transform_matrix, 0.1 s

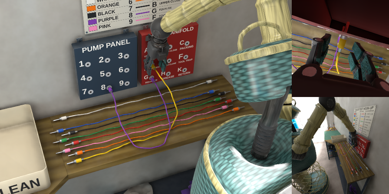R 806 -167 1006, 22 -4 -97, -16 -99 0, 56. Base. Camera -369 601 2007, 65 -40 -64, -52 -86 1
matrix: 0.963 -0.157 0.219 0.806 -0.153 -0.988 -0.036 -0.167 0.222 0.001 -0.975 1.006; gripper: 0.056
base: 0.000 0.000 0.000

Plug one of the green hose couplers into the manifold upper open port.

matrix: 0.962 -0.162 0.219 0.799 -0.157 -0.987 -0.037 -0.169 0.223 0.001 -0.975 1.014
